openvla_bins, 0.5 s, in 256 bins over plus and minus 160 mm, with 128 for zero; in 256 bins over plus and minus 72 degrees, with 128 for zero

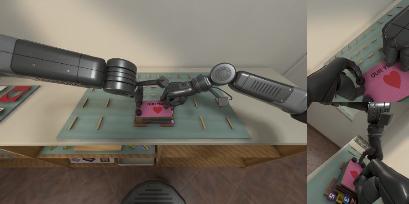R 56 21 437, -35 62 70, -94 -23 -27, 0, tips 21 44 80, 17 47 124, 6 43 74, -10 40 66, -22 39 60. L -63 -3 452, 0 66 75, 3 75 -66, 30, tips 15 -24 125, 24 -70 125, 6 -69 125, -10 -41 66, -22 -39 59. Base. Head 0 36. Camera 419, 0 -66 -75

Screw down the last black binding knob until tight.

129 128 128 128 128 128 0 128 128 128 128 128 128 128 128 128 128 128 128 128 128 128 129 128 128 129 87 83 80 128 128 128 128 128 128 128 128 128 128 128 128 128 128 128 128 128 128 128 128
